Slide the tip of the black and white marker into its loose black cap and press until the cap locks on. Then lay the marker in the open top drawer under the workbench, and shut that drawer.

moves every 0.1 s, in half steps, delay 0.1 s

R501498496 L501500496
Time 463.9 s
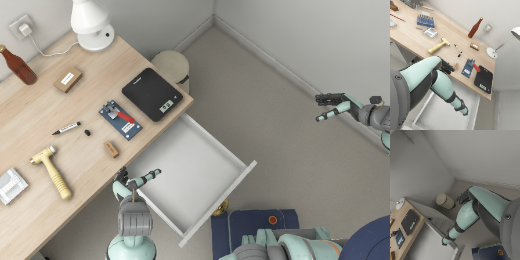C569 R607731361414550503528543586096t515488623i521606624m504606625r487607622e696750304 L464720303538561570590458488096t515512623i521394624m504394625r487393622e464742207

R500498497 L500498497m500502500
R500498497 Li498500500m500519499r500511501
Li496500500m500544485r500542494
Li495500500m502555462r502563467
Lm502541456r503551448
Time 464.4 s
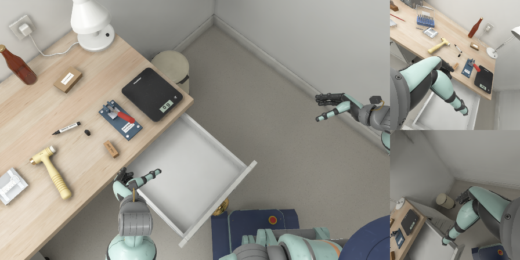C569 R607731361414550503528543586096t515488623i521606624m504606625r487607622e696750304 L464720303538561570590458488086t515512623i518395624m504427618r487422620e464742207

Li498500500m502518469r503524456
Lr501504478
Lm500501494r500501493
Lm500500495r500499495
Lr500499497
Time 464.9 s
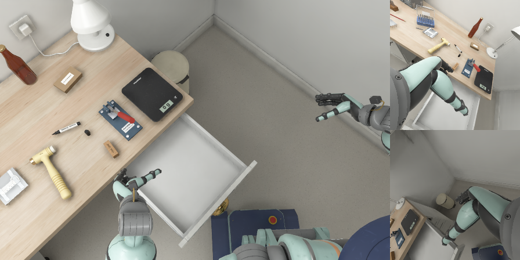C569 R607731361414550503528543586096t515488623i521606624m504606625r487607622e696750304 L464720303538561570590458488072t515512623i516395624m506456577r490461569e464742207

Ri501500500r500489501
Ri502500500m501500500r500458494
Ri502500500m502500500r502437467
Rm502500500r503449447
Rr502477457
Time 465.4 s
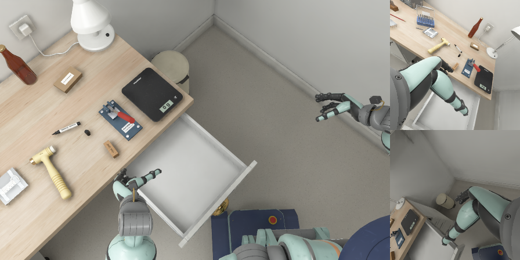C569 R607731361414550503528543586096t515488623i523605624m505606625r488551603e696750304 L464720303538561570590458488072t515512623i516395624m506456574r490460566e464742207

Rr501496479
Rr500499493
Rr500500495
hold
Rr500501498 L494498498
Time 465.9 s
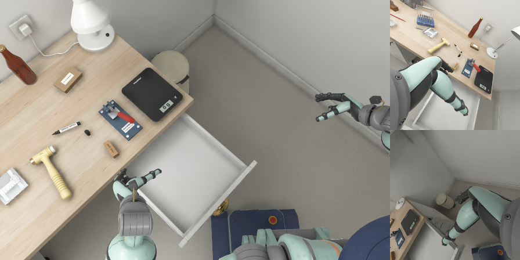C569 R607731361414550503528543586096t515488623i523606624m506606625r490540567e696750304 L464720303538561570590458488072t515512623i516395624m506456574r490460566e464742207

L488498503503502502500
L479498507505504504500e492494519
L471498510505506504500e491500524
L462500513505506507500e492500527
L454502517505508509500e493504525
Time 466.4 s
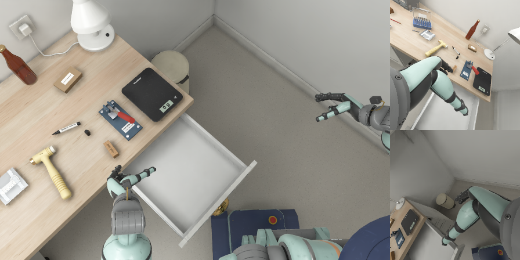C569 R607731361414550503528543586096t515488623i523606624m506606625r490540566e696750304 L459720305538560570591461484072t515512623i516395624m506456574r490460566e464744208

L447504519507508511500e495508529
L440510521507508513500e495510532
L432516525508508516500e495512535
L426522528506510518500e496514540
L421530532504510521500e497514546
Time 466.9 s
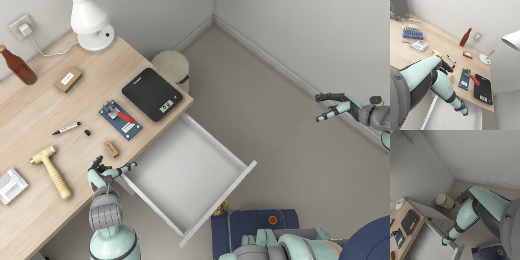C569 R607731361414550503528543586096t515488623i523606624m506606625r490540566e696750304 L443723312537560571593473474072t515512623i515395624m506456574r490460566e465749214

L420538533501510524500e498514547
L419548535499510527500e499514550
L420556536494510531500e499514556
L422566540491512534500e500514561
L428570545487514536500e502512562
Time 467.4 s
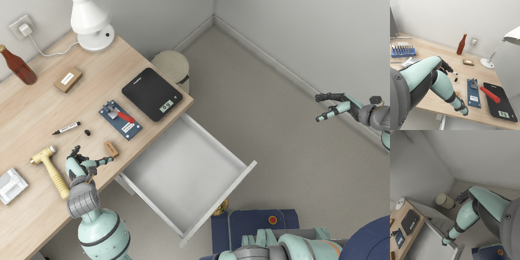C569 R607731361414550503528543586096t515488623i523606624m506606625r490540566e696750304 L424734321530568566594492466072t515512623i515394624m506456574r490460566e466755225

L431576548485516539500e503508567
L439580548480518541500e505506571
L447582550478518541500e506502573
L455582551474520543500e507500575
L460576550470522545500e508496577
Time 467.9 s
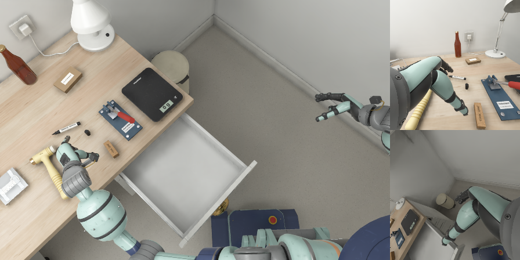C569 R607731361414550503528543586096t515488623i523606624m506606625r490540566e696750304 L404757335511587548584518449072t515512623i515394624m506456574r490460566e468759240

L466570549467524545500e509492579
L473564547467526545500e509488579
L476556543467528545500e512484576
L480548541464528545500e513480574
L483538538464528545500e513478574
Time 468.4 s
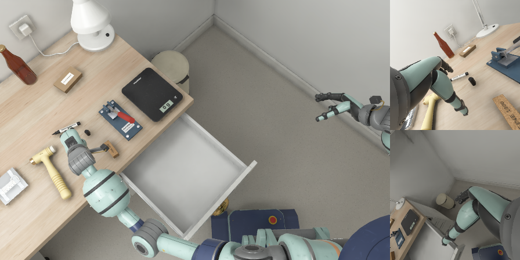C569 R607731361414550503528543586096t515488623i523606624m506606625r490540566e696750304 L394775346482596521559527424072t515512623i515394624m506456574r490460566e469757255

L485528534465528544500e512476571
L488518528466526539500e512474566
L489512524469524536500e513472561
L491506521471524533500e512472558
L492500517474522530500e513472554
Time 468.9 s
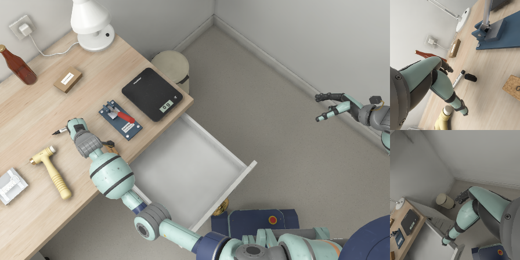C569 R607731361414550503528543586096t515488623i523606624m506606625r490540566e696750304 L388781355450587499530517406072t515512623i515394624m506456574r490460566e471752268

L494498513476518527500e514474550
L495496509480514522500e515474542
L496494505485512519500e512478540
L497494500489510514500
L500496500493508509500
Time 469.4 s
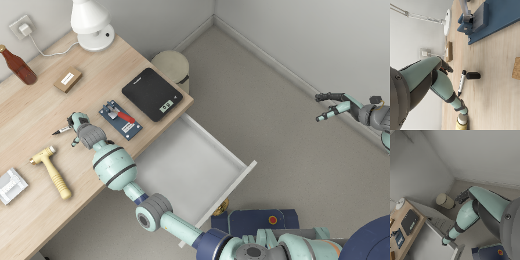C569 R607731361414550503528543586096t515488623i523606624m506606625r490540566e696750304 L386780359433574493515503401072t515512623i515394624m506456574r490460566e473749274

L501498496496504505500
L503498492499500502500
hold
hold
hold
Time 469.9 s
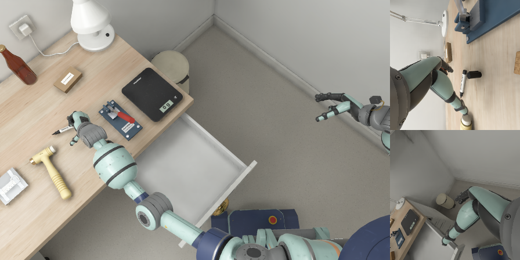C569 R607731361414550503528543586096t515488623i523606624m506606625r490540566e696750304 L385780359430571492511500401072t515512623i515394624m506456574r490460566e473748275

hold
hold
L505498491
hold
hold
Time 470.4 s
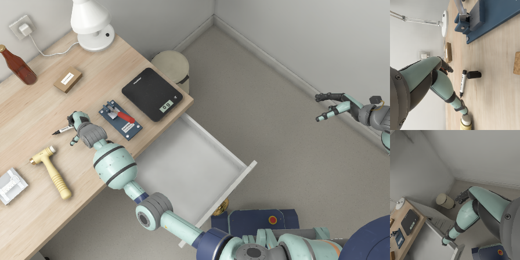C569 R607731361414550503528543586096t515488623i523606624m506606625r490540566e696750304 L385780359430571492511500401072t515512623i515394624m506456574r490460566e473748275

hold
L503500492
L502504491
L499508492
L499510492
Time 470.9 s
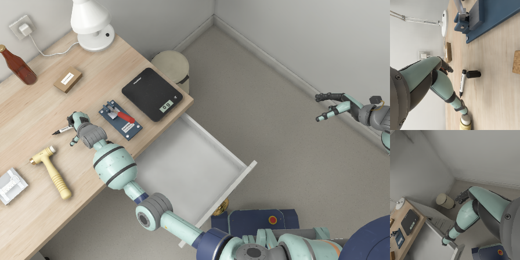C569 R607731361414550503528543586096t515488623i523606624m506606625r490540566e696750304 L385781359430571492511500401072t515512623i515394624m506456574r490460566e473748274

L501508493
L502508491
L500508490
L500508490
L499508492500500500500
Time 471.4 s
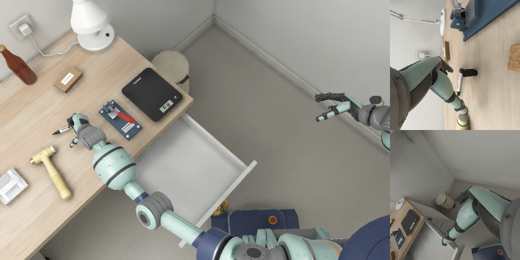C569 R607731361414550503528543586096t515488623i523606624m506606625r490540566e696750304 L383783358430571492511500401072t515512623i515394624m506456574r490460566e473748275

L499508492
L500508490
L500508490
L503508490
L505508491
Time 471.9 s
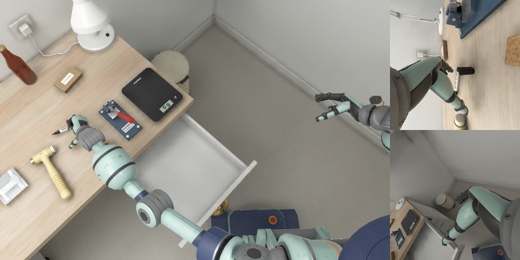C569 R607731361414550503528543586096t515488623i523606624m506606625r490540566e696750304 L382786358430571492511500401072t515512623i515394624m506456574r490460566e473746277

L506510492
L506510492
L507510491
L507508491
L509508489
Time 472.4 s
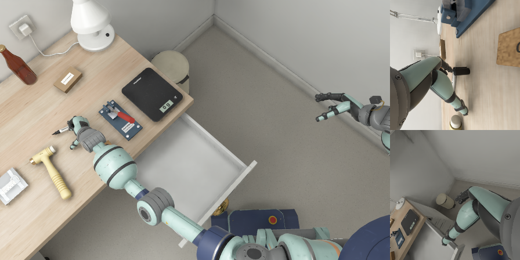C569 R607731361414550503528543586096t515488623i523606624m506606625r490540566e696750304 L382789359430571492511500401072t515512623i515394624m506456574r490460566e474746278

L509506489
L507506491
L509496489
L509494489
hold
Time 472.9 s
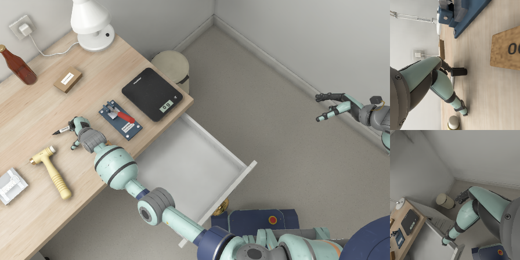C569 R607731361414550503528543586096t515488623i523606624m506606625r490540566e696750304 L382790358430571492511500401072t515513623i515394624m506456574r490460566e474746278

hold
hold
hold
hold
L505496491t500496501i500503501
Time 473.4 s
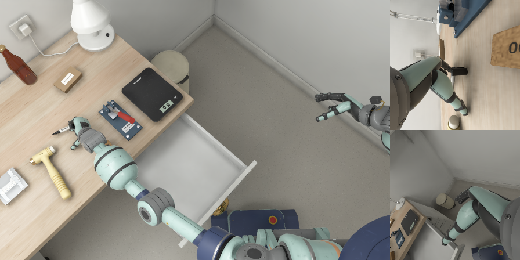C569 R607731361414550503528543586096t515488623i523606624m506606625r490540566e696750304 L382790358430571492511500401072t515513623i515394624m506456574r490460566e474746278

L505492491t500493502i500507502
L507492491t500490501i500510501
Lt500489501i500511501
Lt500489500i500510500
Lt500490500i500510500
